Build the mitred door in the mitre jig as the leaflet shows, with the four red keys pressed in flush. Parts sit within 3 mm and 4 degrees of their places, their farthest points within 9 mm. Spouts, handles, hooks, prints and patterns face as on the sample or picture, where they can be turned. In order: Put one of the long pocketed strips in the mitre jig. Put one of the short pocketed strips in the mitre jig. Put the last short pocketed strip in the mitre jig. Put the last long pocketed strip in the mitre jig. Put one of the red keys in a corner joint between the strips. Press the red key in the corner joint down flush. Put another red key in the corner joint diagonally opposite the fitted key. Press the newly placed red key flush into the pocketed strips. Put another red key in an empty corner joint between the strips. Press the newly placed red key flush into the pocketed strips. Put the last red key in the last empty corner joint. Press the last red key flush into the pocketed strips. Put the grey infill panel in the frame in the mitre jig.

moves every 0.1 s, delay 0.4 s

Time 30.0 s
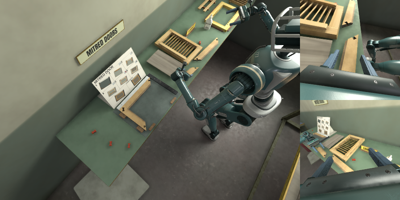C564 R652719529408539498495492600110e759741506 L578776445556561556571500430065e588756351

L500500500500500501460
L500500500500500500460
L500500500500500500460
L500500500500500500460
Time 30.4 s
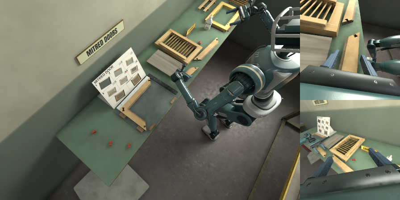C564 R652719529408539498495492600110e759741506 L578779445555562556571500430065e588757351

L500500500500500500460
L500500500500500500490
L500498500500500500490
L500488500500500500490
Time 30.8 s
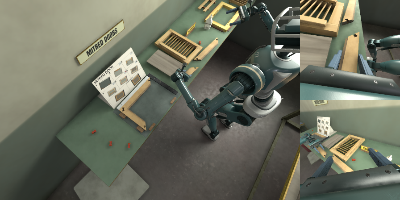C564 R652719529408539498495492600110e759741506 L578779445555562556571500430048e588757351

L500477500
L500473500
L499475500
L499485499
L500494499
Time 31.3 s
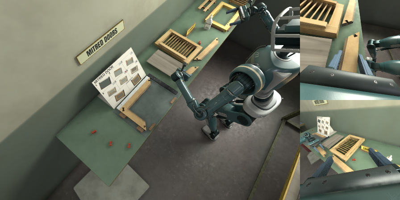C564 R652719529408539498495492600110e759741506 L578774445555562556571500430048e587755351

hold
hold
L497498495500496500500e505502494
L494496489500491500500
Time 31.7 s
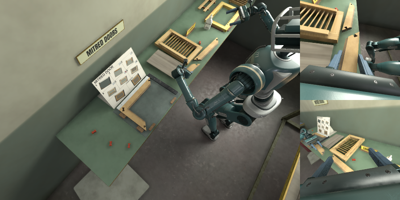C564 R652719529408539498495492600110e759741506 L578767444555562556571500430048e585753351

L491493483500486500500
L489491480500483500500
L488491478500481500500
L487491478500481500500
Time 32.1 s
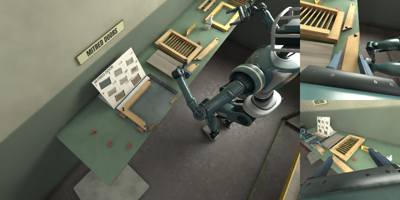C564 R652719529408539498495492600110e759741506 L577766442552562559576500434048e587754348

L486492480500481499500
L484492482500481500500
L483493485500481500500
L482494487501481500500
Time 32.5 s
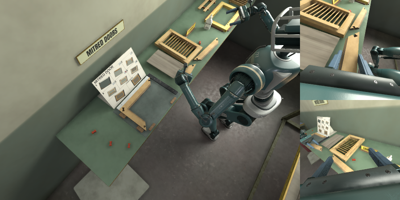C564 R652719529408539498495492600110e759741506 L572763434534562571590501456048e595753336

L480495490501481500500
L479495491500480500500
L479494492500480500500
L479495492500481500500e509506501
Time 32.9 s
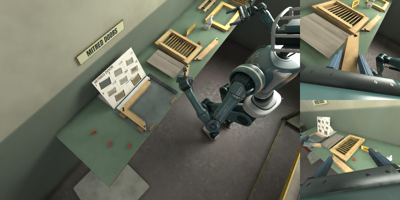C564 R652719529408539498495492600110e759741506 L565760427513561578599501483048e604755331

L478496492500481500500
L477497492500481500500
L476499491500481500500
L475503491500481500500
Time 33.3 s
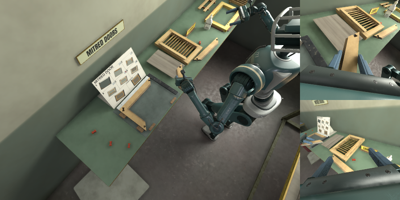C564 R652719529408539498495492600110e759741506 L556757423490561579599501512048e608756330

L473508490500481501500
L472512489500481501500
L470516488500481500500
L469518488500481500500
